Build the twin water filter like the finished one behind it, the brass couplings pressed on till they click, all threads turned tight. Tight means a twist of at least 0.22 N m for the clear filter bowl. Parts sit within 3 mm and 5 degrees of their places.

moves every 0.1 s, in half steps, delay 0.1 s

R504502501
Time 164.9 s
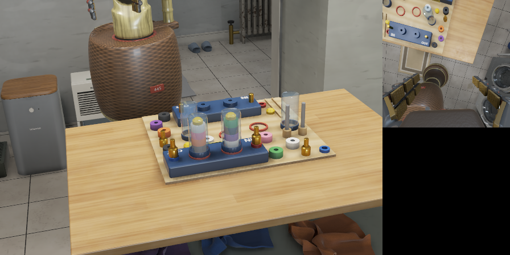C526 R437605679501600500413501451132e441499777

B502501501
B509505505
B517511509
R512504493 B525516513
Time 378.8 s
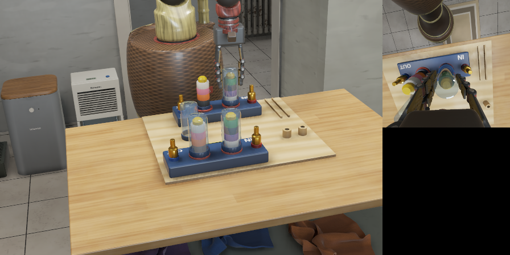C526 R525659666500600500600500503053e502514734

R504504499500600500500
R504504499500604500500
R504504499500606500500
R504504499500606500500
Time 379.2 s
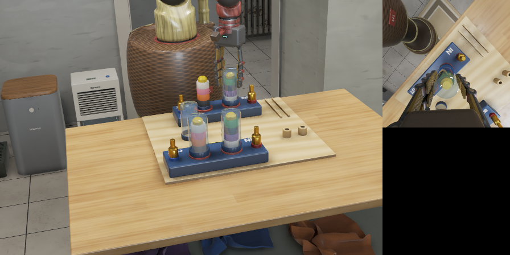C526 R525659666500600500579500439053e502514733

R504504499498606500500
R504504499499604498500
R504504499499604498500
R504504499498606500500
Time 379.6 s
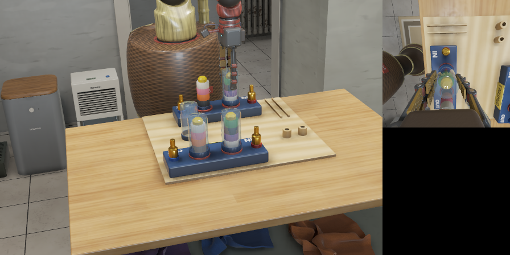C526 R525659666500600500515500401053e502514733

R504504499498606500500
R504504499498606500500
R504504499498606500500
R504504499498604500500
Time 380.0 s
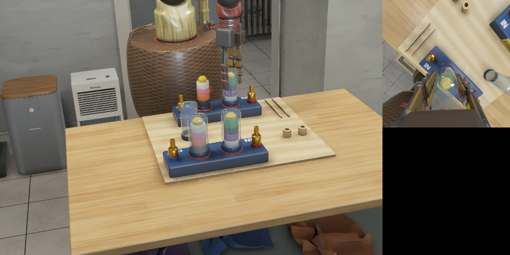C526 R525659666500600500442500419053e502514733

R504504499498604500500
R504504499498606500500
R504504499498606500500
R504504499498604500500
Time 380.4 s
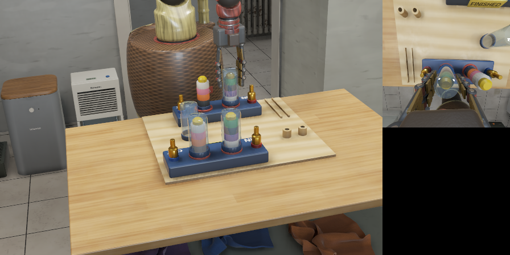C526 R525659666500600500402500481053e502514733

R504504499500604500500
R504504499500606500500
R504504499498606500500
R504504499498606500500
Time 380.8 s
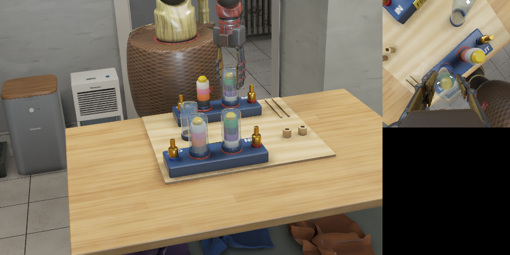C526 R525659666500600501416499554053e502514733

R504504499498606500500
R504504499498606500500
R504504499498604500500
R504504499499604498500
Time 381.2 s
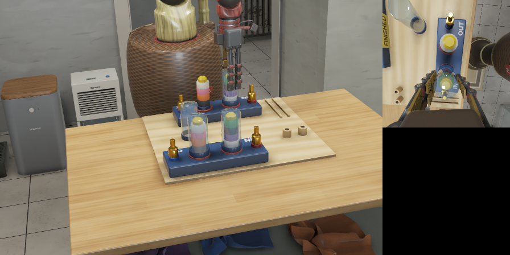C526 R525659666499600501477499597053e502514733

R504504499498606500500
R504504499498606500500
R504504499498594500500
R504504499498574500500
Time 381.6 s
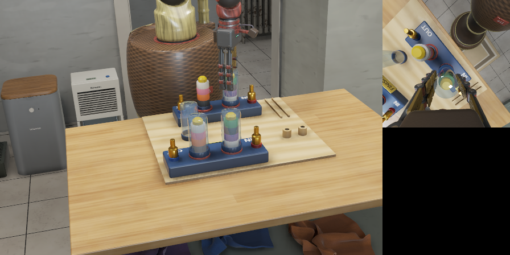C526 R525659666500600501551499586053e502515733

R504504499498548501500
R504504499498522501500
hold
hold
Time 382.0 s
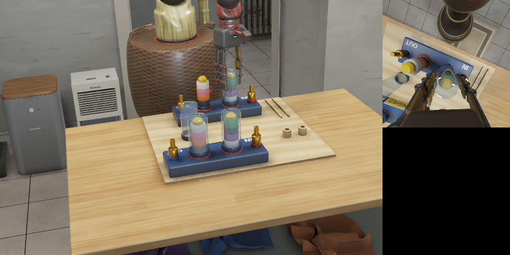C526 R525659666500600501579500561053e502514733

R504504499500500500508
hold
hold
hold
hold
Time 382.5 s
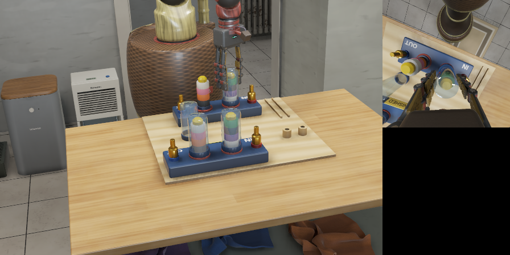C526 R525659666500600501579499561059e502514733

hold
R504502501500496502500
R504502499500472502500
R504502499500444500500
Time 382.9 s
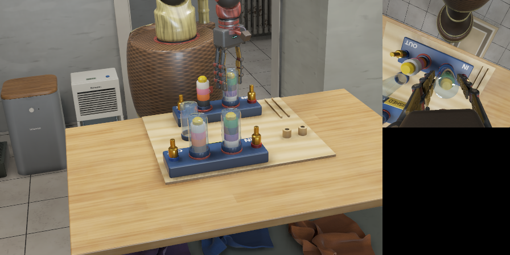C526 R525659666500600500579500562061e502514733

R504502499500418500500
R502504500500404500500
R504504499501396502500
R504502499501396502500
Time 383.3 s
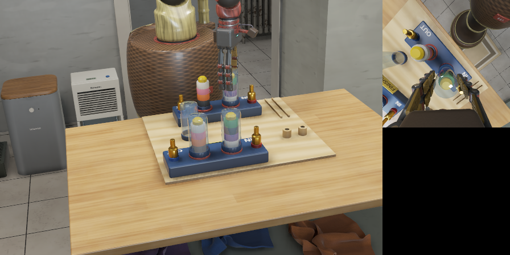C526 R525659666500600500536500593061e502514733

R504502499500396500500
R502504500500394500500
R502504500501394502500
R504502499501394502500
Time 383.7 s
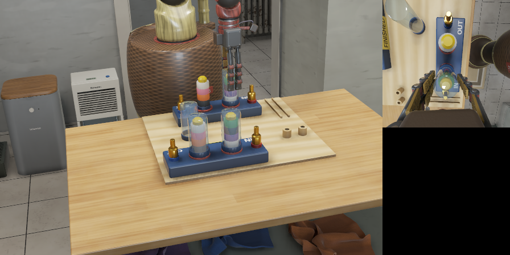C526 R525659666500600500462500592061e502514733

R504502499502396500500
R504502499500396500500
R504504499500394500500
R504504501501394502500
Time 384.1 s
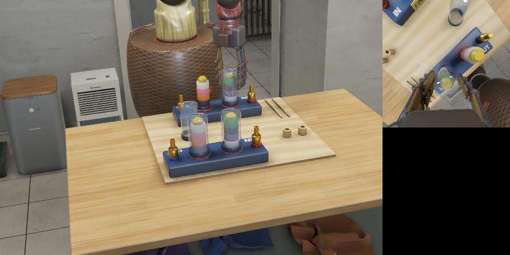C526 R525659666500600500409500540061e502514733

R504504499501396502500
R504502499500396502500
R502502499500394500500
R502502500502394500500
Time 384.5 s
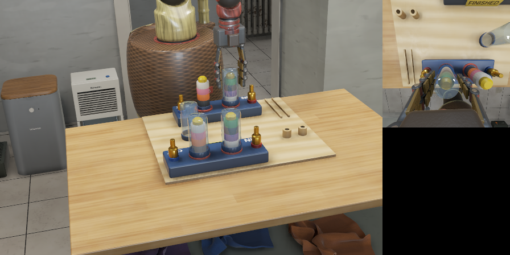C526 R525659666500600500406500466061e502514733

R504504499501396502500
R504504499500396502500
R504504499500394500500
R504502501502394500500
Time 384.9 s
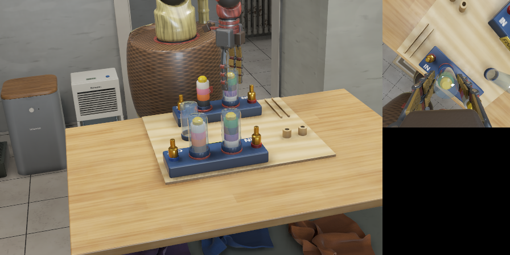C526 R525659666500600500456500410061e502514733

R504502499501396502500
R504504499500396502500
R504504499500394500500
R504502501502394500500
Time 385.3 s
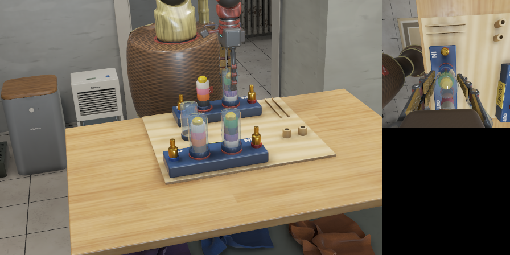C526 R525659666500600500530500405061e502514733

R504502499502396500500
R504504499500396500500
R504504499500394500500
R504502501500398502500
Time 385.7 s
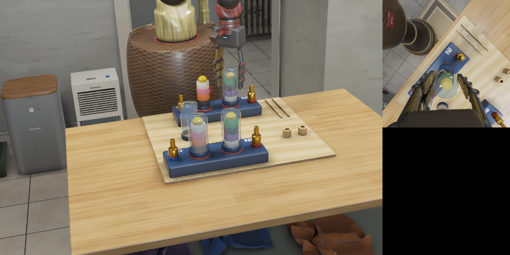C526 R525659666500600500588500452061e502514733

R504502501500416502500
R504502501500438500500
R502504499502464500500
hold
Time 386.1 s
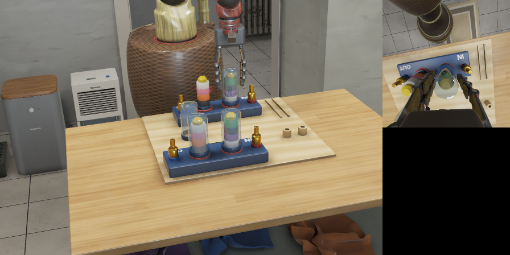C526 R525659666500600500599500511061e502514733

hold
hold
R504502501500502500490
hold
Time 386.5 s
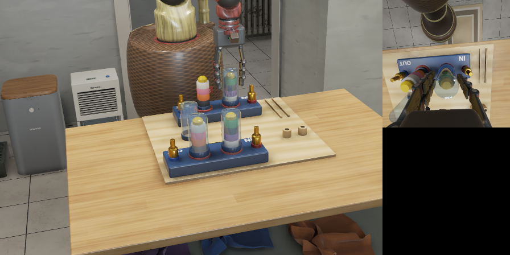C526 R525659666500600501598500517061e502514733

hold
hold
hold
R504504499500500500496
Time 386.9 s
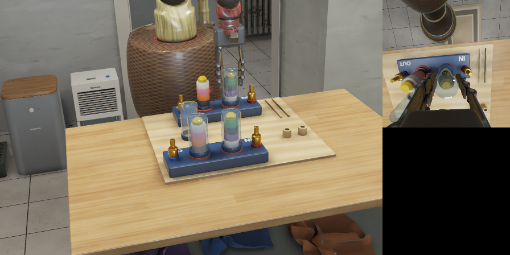C526 R525659666500600500599500517054e502514733

R504504499500504500500
R504504499500526500500
R504504499500554500500
R504504499500582500500
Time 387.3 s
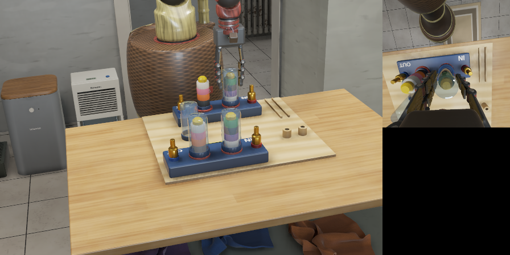C526 R525659666500600500600500510053e502514733

R504504499500598500500
R504504499500604500500
R504504499498604500500
R504504499498604500500
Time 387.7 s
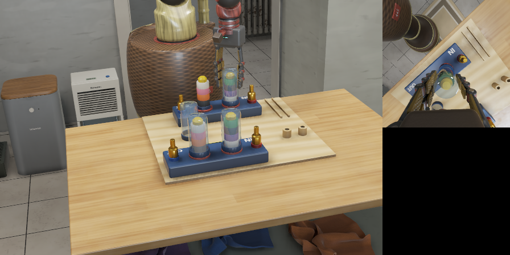C526 R525659666500600501585500447053e502514733

R504504499498606500500
R504504499498606500500
R504504499498606500500
R504504499498604500500
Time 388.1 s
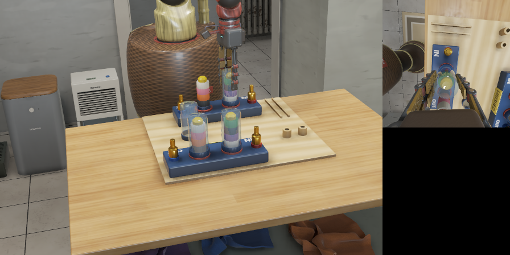C526 R525659666499600501524501403053e502514733

R504504499498604500500
R504504499498606500500
R504504499498606500500
R504504499498606500500
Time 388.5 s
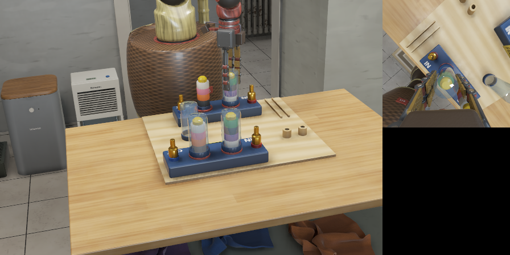C526 R525659666500600501451501413053e502514732

R504504499498604501500
R504504499498604501500
R504504499498606501500
R504504499498606500500
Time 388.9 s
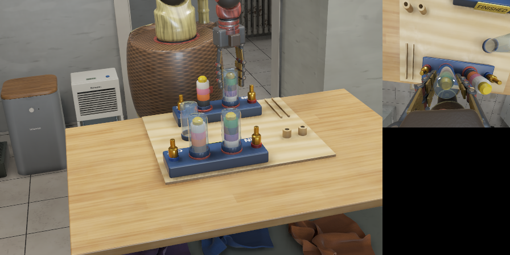C526 R525660666500600501404500471053e502514733

R504504499500606500500
R504504499500604500500
R504504499500604500500
R504504499498606500500
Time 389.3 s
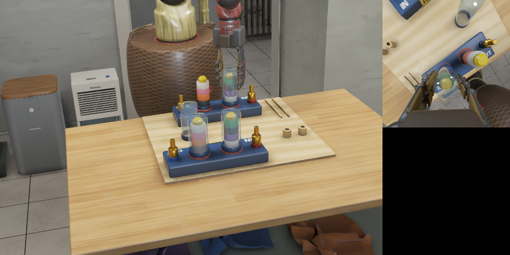C526 R525660666500600500411500545053e502514733

R504504499498606500500
R504504499498606500500
R504504499498606500500
R504504499498606500500
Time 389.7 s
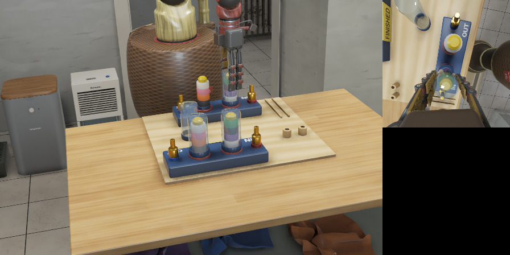C526 R525660666499600501467499594053e502515733

R504504499498604500500
R504504499498604500500
R504504499498602500500
R504504499498586501500
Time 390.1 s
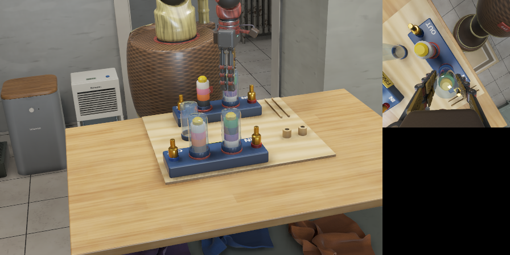C526 R525660666500600501541499591053e502515732

R504504499498564501500
R504504499498534501500
hold
R504504499500502502500
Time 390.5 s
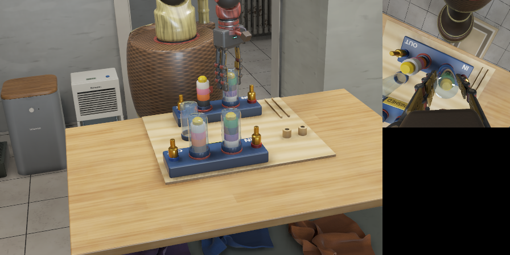C526 R525660666500600501578499562053e502514733

hold
hold
R504504499500500502510
R504504499500500502508
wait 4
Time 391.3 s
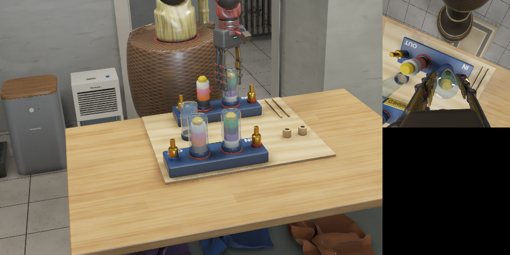C526 R525660666500600501579499561053e502515733

hold
hold
R502502500500494500500
R502502500500472500500
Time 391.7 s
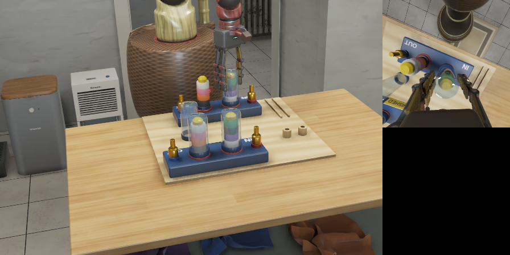C526 R525660666500600500579500561061e502515733

R504502499500444500500
R504502499500420502500
R504502499500404502500
R504504499502396500500
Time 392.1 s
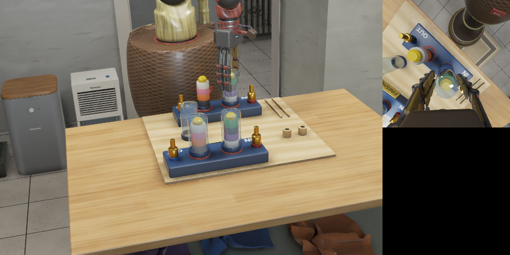C526 R525660666500600500545500589061e502514733

R504504499502394500500
R502502499500394500500
R504502501500396502500
R504502501501396502500
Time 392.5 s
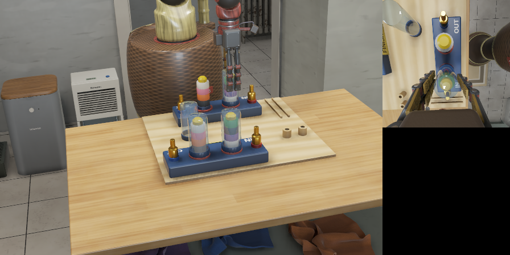C526 R525660666500600500470500595061e502514733

R504504499501394502500
R503504497502394500500
R502504499502396500500
R504502501500396500500
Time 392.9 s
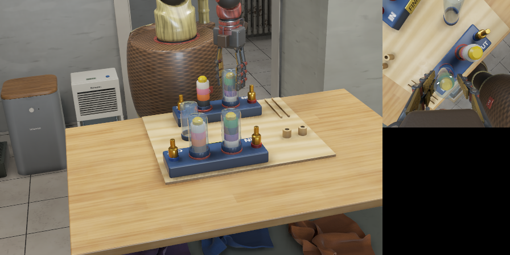C526 R525660666500600500412500548061e502514733

R504502501500394500500
R504502501500394502500
R504504499500396502500
R504504499501396502500
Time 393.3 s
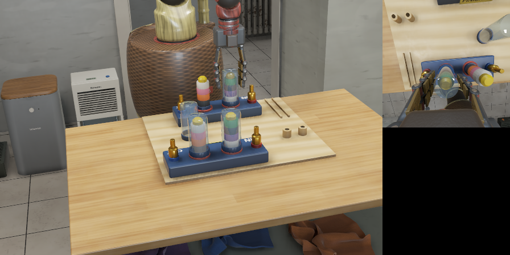C526 R525660666500600500403500474061e502514733

R504504499501396502500
R504502499502394500500
R504502499500394500500
R502502499500396500500
